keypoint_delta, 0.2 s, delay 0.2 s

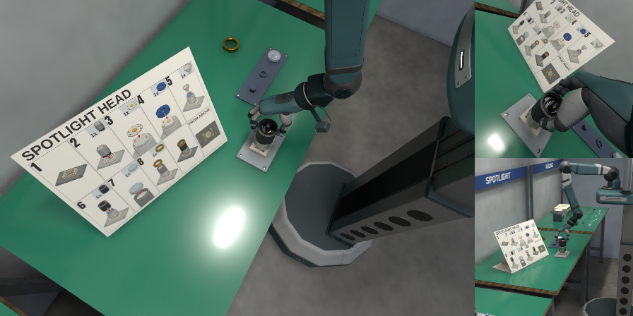R 132 645 368, -4 99 -12, -96 -1 27, 48, tips 14 14 124, 24 77 125, 7 77 125. Camera 757, 7 92 40, 100 -8 0

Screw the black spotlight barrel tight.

R550525537375453411433453452t502511499i499495499m500496499
